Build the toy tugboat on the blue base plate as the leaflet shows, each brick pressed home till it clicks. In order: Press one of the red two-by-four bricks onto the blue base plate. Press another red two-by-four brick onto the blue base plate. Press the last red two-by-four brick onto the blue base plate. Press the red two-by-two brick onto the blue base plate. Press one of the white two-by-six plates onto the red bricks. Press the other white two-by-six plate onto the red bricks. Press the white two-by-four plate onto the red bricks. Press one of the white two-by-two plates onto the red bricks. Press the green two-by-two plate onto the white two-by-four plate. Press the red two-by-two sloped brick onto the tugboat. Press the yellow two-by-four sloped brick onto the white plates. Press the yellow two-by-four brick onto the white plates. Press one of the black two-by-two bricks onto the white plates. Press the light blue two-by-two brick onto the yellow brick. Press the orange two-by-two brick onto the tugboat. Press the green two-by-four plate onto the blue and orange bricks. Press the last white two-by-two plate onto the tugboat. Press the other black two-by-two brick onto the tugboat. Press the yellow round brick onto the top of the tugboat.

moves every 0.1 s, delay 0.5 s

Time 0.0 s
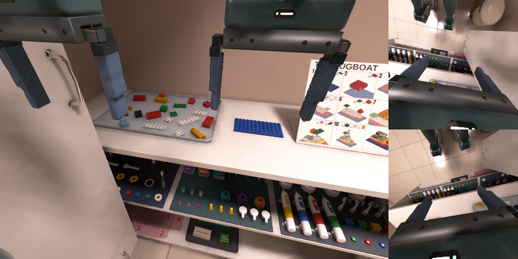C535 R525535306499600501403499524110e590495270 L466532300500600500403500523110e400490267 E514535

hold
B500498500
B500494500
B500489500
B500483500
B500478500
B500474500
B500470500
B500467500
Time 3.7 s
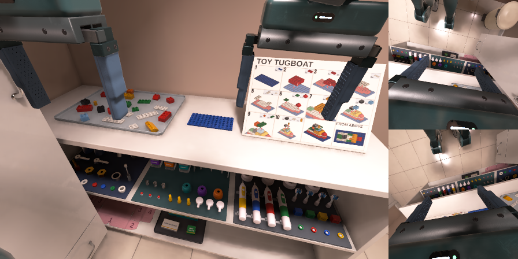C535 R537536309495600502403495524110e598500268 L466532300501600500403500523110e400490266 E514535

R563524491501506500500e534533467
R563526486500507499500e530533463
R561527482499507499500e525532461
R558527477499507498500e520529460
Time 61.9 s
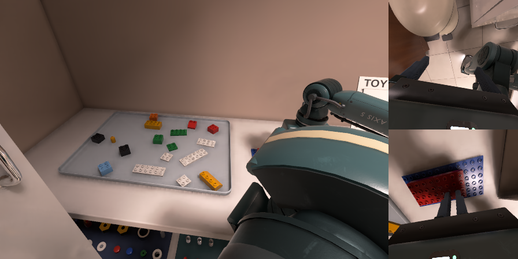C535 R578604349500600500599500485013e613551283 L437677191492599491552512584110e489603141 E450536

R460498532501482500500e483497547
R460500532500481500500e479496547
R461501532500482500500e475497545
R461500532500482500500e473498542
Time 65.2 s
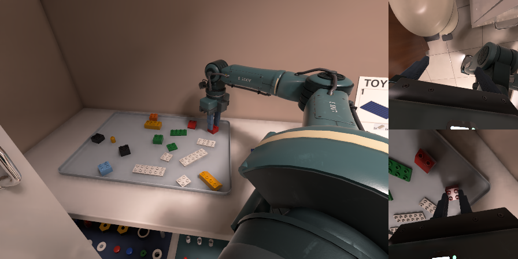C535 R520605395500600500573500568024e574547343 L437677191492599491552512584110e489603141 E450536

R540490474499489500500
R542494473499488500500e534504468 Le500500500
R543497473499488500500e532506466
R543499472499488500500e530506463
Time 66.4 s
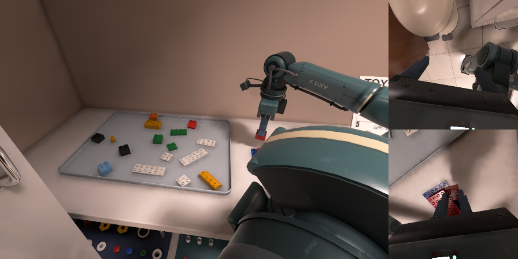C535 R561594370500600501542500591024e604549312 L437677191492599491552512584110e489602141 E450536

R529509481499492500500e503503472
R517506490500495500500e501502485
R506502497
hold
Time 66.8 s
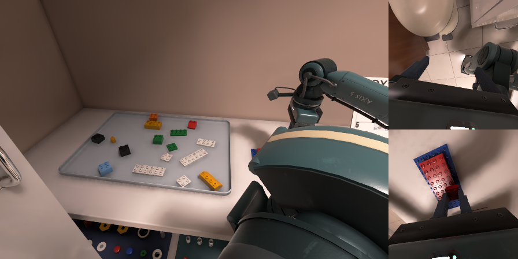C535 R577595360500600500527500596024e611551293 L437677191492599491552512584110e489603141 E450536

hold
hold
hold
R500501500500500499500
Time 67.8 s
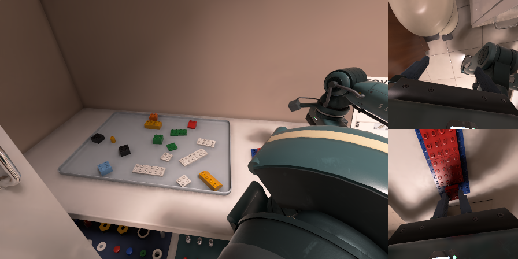C535 R590598352500600500515500599024e613552280 L437677191492599491552512584110e489602141 E450536

R500505500
R500503501
hold
hold
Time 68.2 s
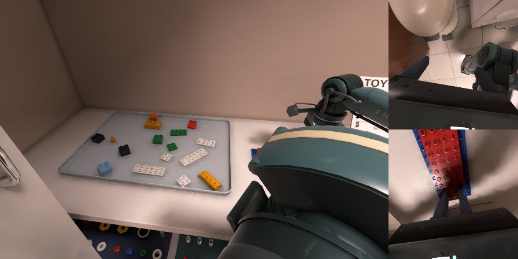C535 R590602351501600501514499599024e613552280 L437677191492599491552512584110e489602141 E450536

R499501499
R500504499
R501506499
R501509499
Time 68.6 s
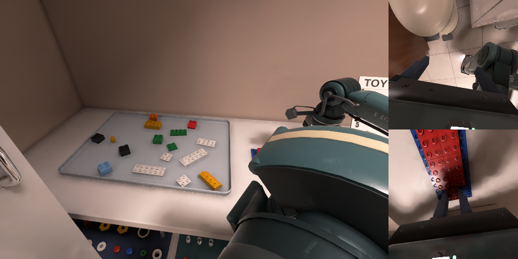C535 R590604352501600501514499599024e613553280 L437677191492599491552512584110e489602141 E450536

R501511499
R501512499e499506501
R502515499
hold
hold
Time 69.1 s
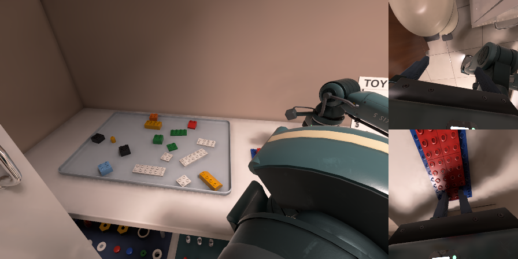C535 R590604352501600501514498599024e613553280 L437677192492599491552512584110e489603141 E450536

hold
R501508499
R500502500498501500510
R500500500499501500506
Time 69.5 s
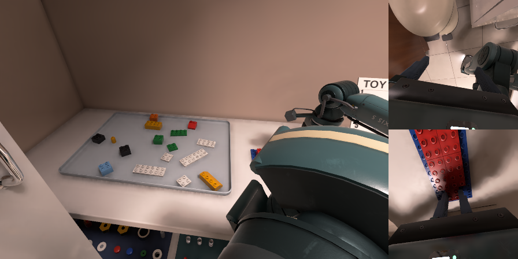C535 R590605352501600502514498599024e613554280 L437678192492599491552512584110e489603141 E450536

hold
hold
R500499500
R500492500
R497484500500499500500
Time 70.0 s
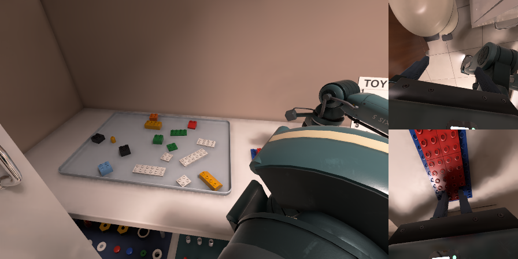C535 R590605352501600501514499599025e613553280 L437677191492599491552512584110e489603141 E450536

R481483502500495500500e499497512
R462487503499491500500e499499519
R451492504499489500500e497498528
R448496504500487500500e496498530
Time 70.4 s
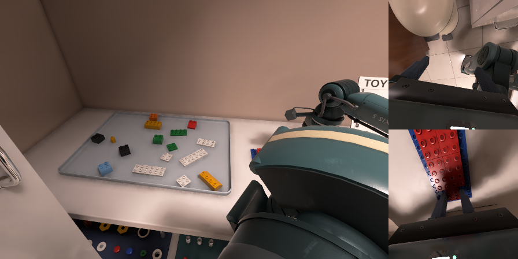C535 R590605351501600501515499599030e613553280 L437677191492599491552512584110e489602141 E450536

R447498504500486500500e493498535
R447499504500486501500e489498539
R447500504499486501500e486498542
R447500504500486501500e482498543
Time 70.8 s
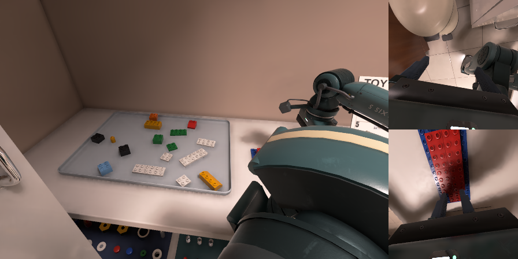C535 R581598352501600501508499600030e613552284 L437677191492599491552512584110e489602141 E450536

R447501504500487500500
R447501504500487500500
R446501504500486501500
R447501504500486501500
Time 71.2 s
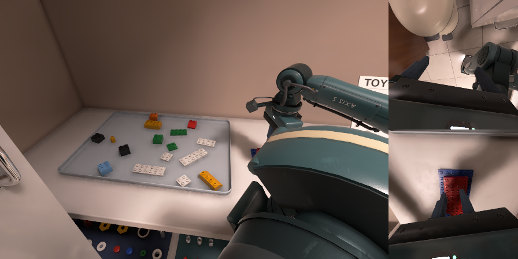C535 R559596354501600501488499599030e610550299 L437677191492599491552512584110e489602140 E450536

R447502504500486501500
R448503504500487501500
R453505504500488500500
R461506503500490500500
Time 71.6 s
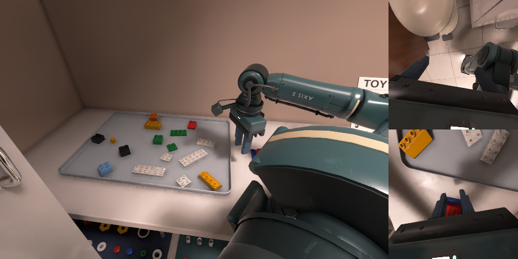C535 R535597355501600500468500595030e600549318 L437677191492599491552512584110e489603141 E450536

R478504502500494501500
hold
R500500500
hold
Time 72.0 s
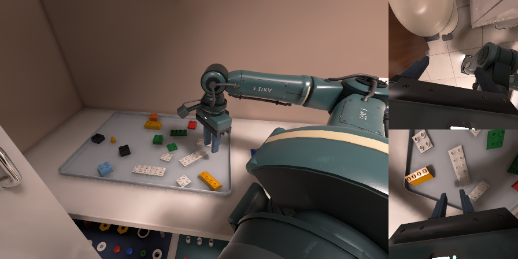C535 R515598356500600500451500587030e585546336 L437677191492599491552512584110e489603141 E450536

R500502500
R500509500500499500500
R500517500
R499519501
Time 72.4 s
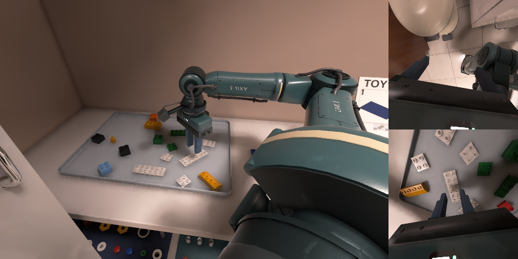C535 R502600357500600500441500581030e575546342 L437677191492599491552512584110e489603141 E450536

R500517500
R500511500
R500506500
hold
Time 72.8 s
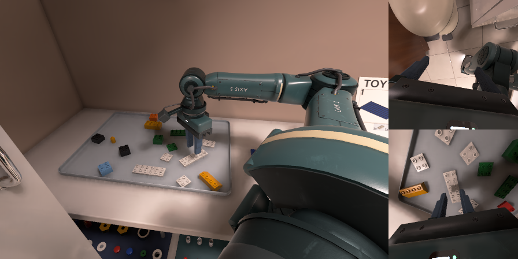C535 R502601357500600500440500580030e575546342 L437677191492599491552512584110e489603141 E450536

R500500500
R500500500500500500483
hold
hold
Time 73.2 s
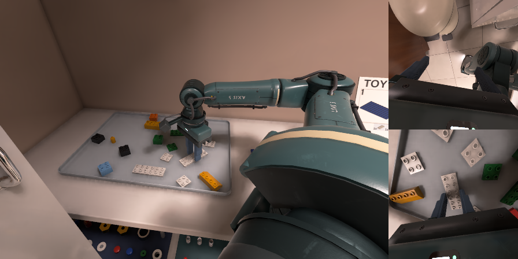C535 R501608358500600500440500580030e575547342 L437677191492599491552512584110e489603141 E450536

hold
hold
hold
R500493500
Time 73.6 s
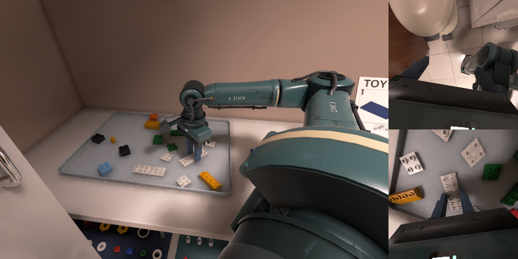C535 R501608358500600500440500580027e575547342 L437677191492599491552512584110e489603141 E450536

R503484500
R516478500500505500500
R531478500500510500500
R543483500500513500500
R550490499499515499500e537504468
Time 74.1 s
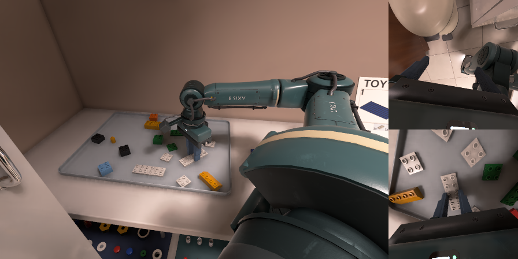C535 R501608358500600500440500580024e575547342 L437677191492599491552512584110e489603141 E450536

R552494500500516499500e536507464 Le500502499
R552497500500516500500e532507462
R552499499500516500500e530505460
R553501499500517499500e527505459
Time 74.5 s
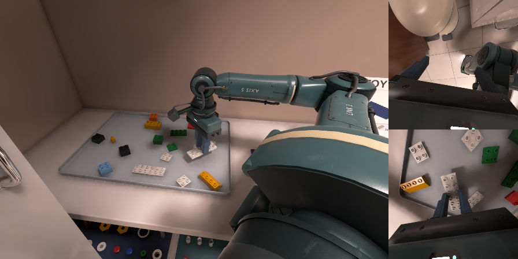C535 R510599358499600500448499585024e581546338 L437677191492599491552512584110e489603141 E450536

R552501500500516499500e522504461
R551501501500516500500e518504462
R552502500500516500500e515503463
R551504499500516499500e512503466
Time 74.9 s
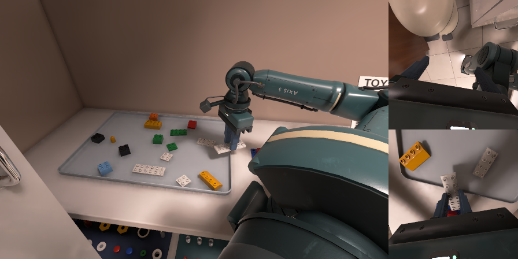C535 R533597358499600500470500595024e597548323 L437677191492599491552512584110e489603140 E450536

R545507500500514499500
R537508501500512500500
R522506500500507500500
hold
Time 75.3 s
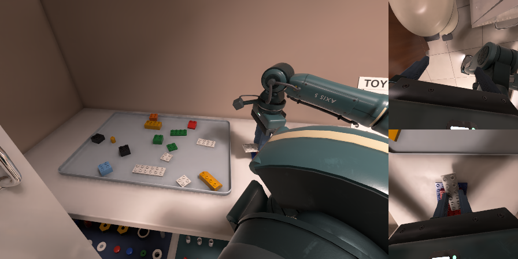C535 R556598358499600500494500600024e607551306 L437677191492599491552512584110e489603140 E450536

R500500500
hold
hold
hold
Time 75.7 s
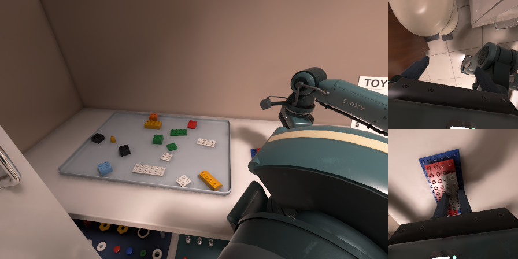C535 R574600358499600500514500599024e611551293 L437677191492599491552512584110e489602141 E450536

hold
R499500501
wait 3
R500502499
R500504498500501499500
R500504498
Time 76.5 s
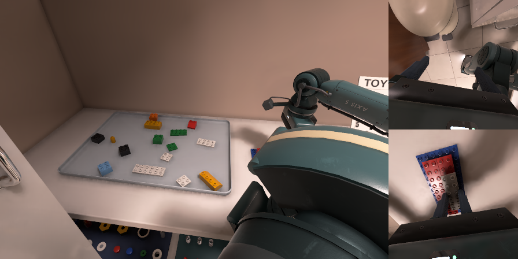C535 R574600358500600500514500599024e611551292 L437677191492599491552512584110e489602141 E450536

R499503499
R499502500
R499501501
R500501501
R502501500
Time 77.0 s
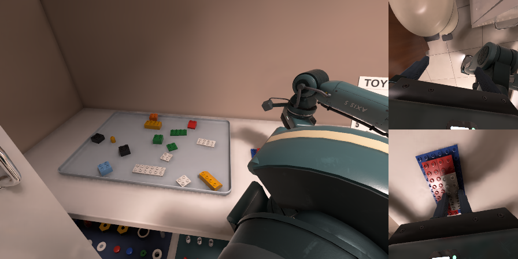C535 R574601358500600500515500599024e611551292 L437677191492599491552512584110e489602140 E450536

R502504500
R501507499500500500500
R500510499
R501514499e500504499
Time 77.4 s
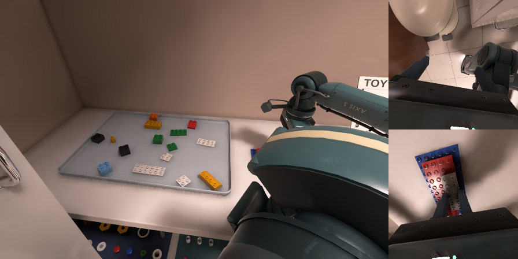C535 R574602358501600500515500599024e611551292 L437677191492599491552512584110e489602141 E450536

R501517499e500505499
R501518498
R501517498
hold
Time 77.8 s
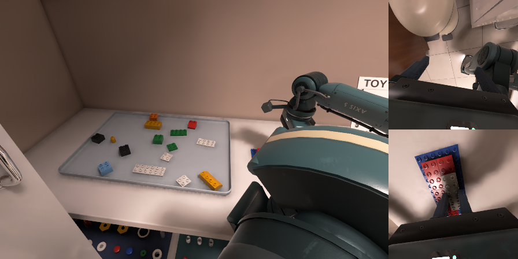C535 R574602358500600501515499599024e612551292 L437677192492599491552512584110e489602141 E450536

hold
R500509499
R500502500498500500510
R499500500499500500506
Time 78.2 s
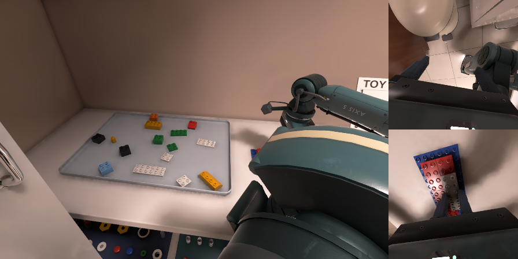C535 R575603358500600502515498599025e612552293 L437678192492599491552512584110e489603141 E450536

hold
hold
R500499500
R500491500
R497484500500501500540e499501503
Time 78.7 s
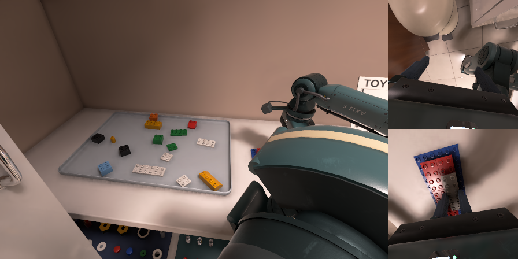C535 R574603358500600501515499599029e611551292 L437677192492599491552512584110e489603141 E450536

R481485498500507500540
R463491496500513500540
R453496494500518500540
R450498493500521500540
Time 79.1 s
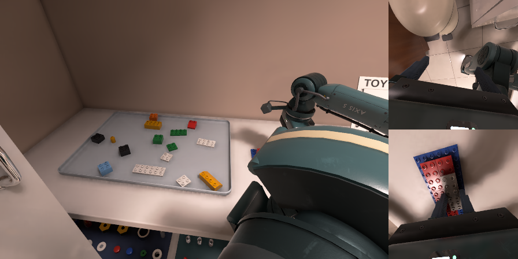C535 R574603357500600501515499599031e611551292 L437677191492599491552512584110e489602140 E450536

R450499493500522500534e487498534
R449499493500522500500e483500537
R449499493500523500500e481499538
R449500494500523500500e478495539
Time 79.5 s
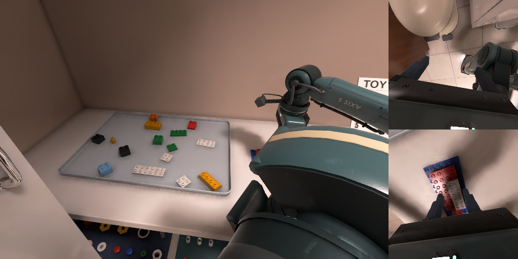C535 R566598357500600501525499597051e610551296 L437678191492599491552512584110e489603141 E450536

R449502494500523500500
R449501494500523501500
R449500493500522501500
R449500493500522500500
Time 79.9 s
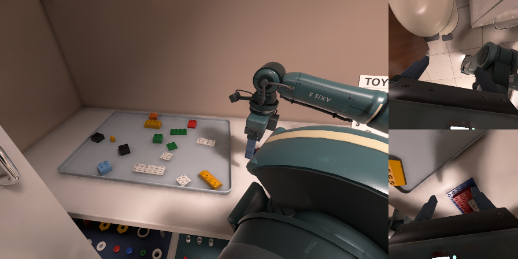C535 R544596353501600500554499584087e605549310 L437676191492599491552512584110e489602140 E450536

R449500494500523500500
R449500494501523500500
R449501494501523501500
R449502494500522501500
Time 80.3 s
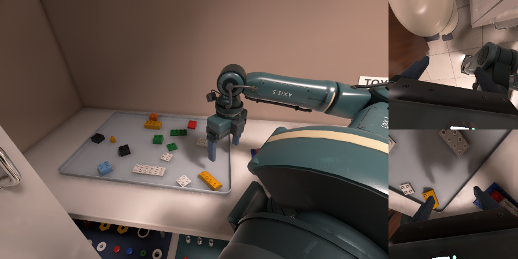C535 R522596351500600500579500562094e593547328 L437677191492599491552512584110e489602140 E450536

R449502494500522500500e450494519 Le499500500
R450503494501522500500
R456505495501520501500
R464507495500516501500
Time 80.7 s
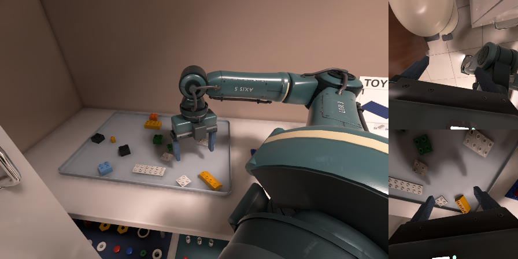C535 R499596347501600500595499533094e574546343 L437677191492599491552512584110e489602140 E450536

R479505497500510500500
hold
hold
hold
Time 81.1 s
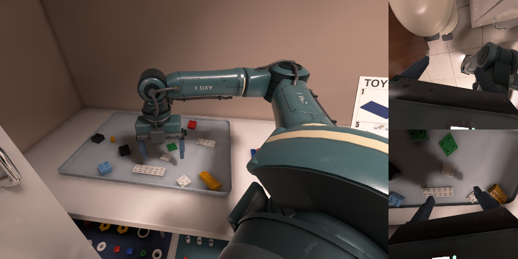C535 R477597345501600500600499500094e552544351 L437677191492599491552512584110e489602140 E450536

hold
hold
hold
hold
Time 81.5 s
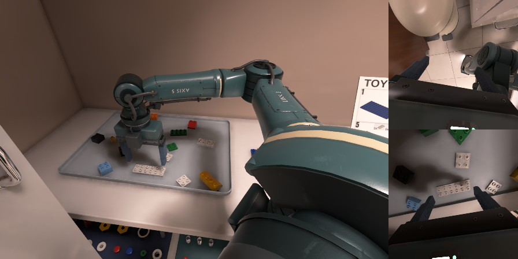C535 R467599343501600500599499484094e542544353 L437677191492599491552512584110e489602140 E450536

R501500500
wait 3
R499509500
R499518499
R500520499
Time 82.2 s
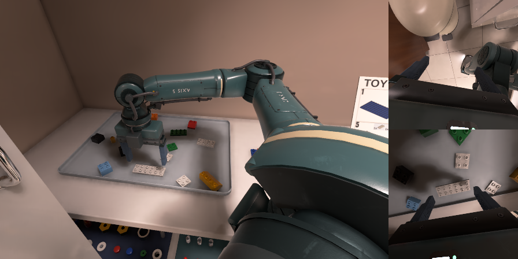C535 R468599343500600500599500484094e542544353 L437677191492599491552512584110e489602140 E450536

R500517500
R500511500
R500505500
R500501500
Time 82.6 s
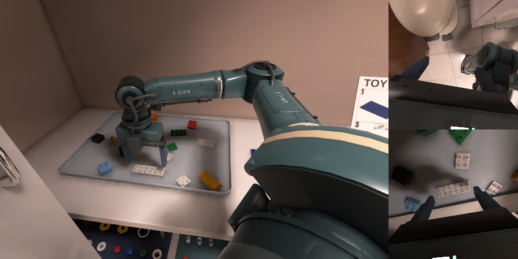C535 R467602343500600500599500484094e542545353 L437677191492599491552512584110e489602140 E450536

hold
R500500500500499500483
hold
R500500500500500500500
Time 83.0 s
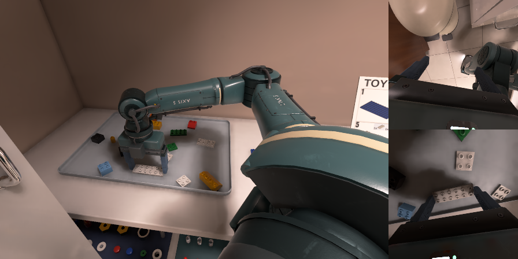C535 R467608343500600500599500484094e542547353 L437677191492599491552512584110e489602140 E450536

hold
hold
hold
R500492500
R503484500
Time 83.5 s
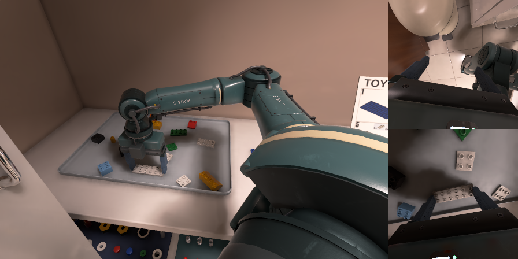C535 R467608343500600500599500485089e542548353 L437677191492599491552512584110e489602140 E450536

R515477501
R529475502
R541480503
R548488503
R551493502
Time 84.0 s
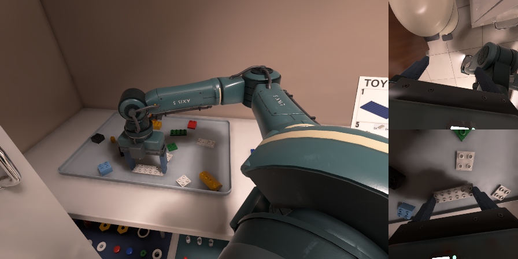C535 R467607343500600500599500485088e542547353 L437677191492599491552512584110e489602140 E450536

R552496502
R552498503
R552500503
R551500503
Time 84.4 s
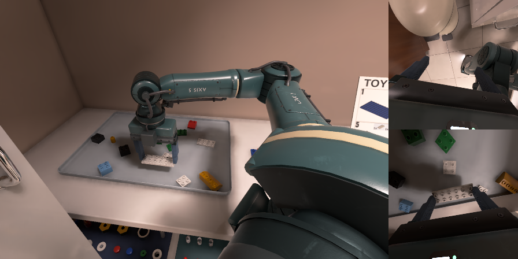C535 R479597344500600500599500485088e554545351 L437677191492599491552512584110e489602140 E450536

R552500503
R552500503e539508457
R551500503e534510457
R551500503e531508455
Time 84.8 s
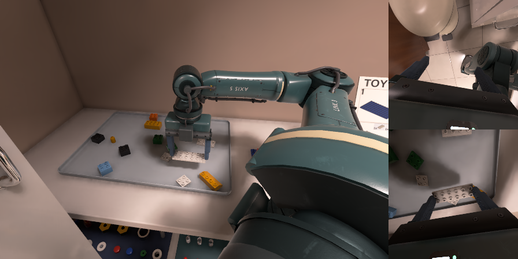C535 R501595345500600500599500485088e576546341 L437677191492599491552512584110e489602140 E450536

R552500503e525506455
R552501502
R551502503500500500500
R551503503
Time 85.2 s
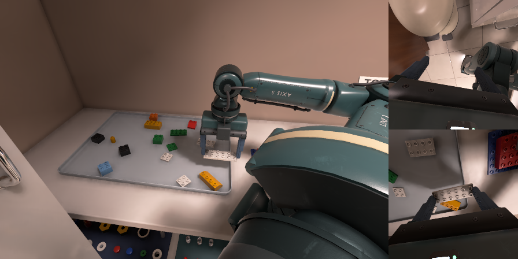C535 R524595347500600500599500485088e596548325 L437677191492599491552512584110e489602140 E450536

R550504503500499500500e509505464
R545507503e506506470
R536509502e504504477
R521506501
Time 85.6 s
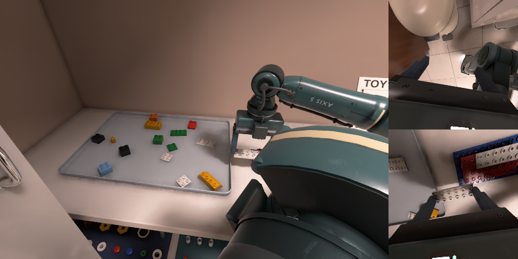C535 R546596348500600500599500485088e607551305 L437677191492599491552512584110e489603140 E450536

hold
hold
hold
hold
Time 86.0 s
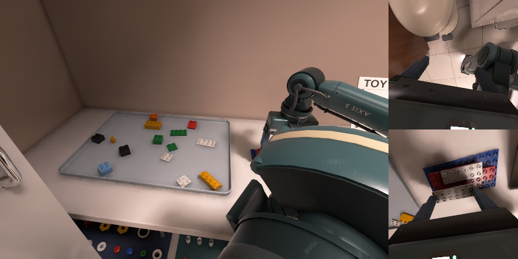C535 R568598349499600500599501486088e612553289 L437677191492599491552512584110e489603140 E450536

hold
R499500501
hold
hold
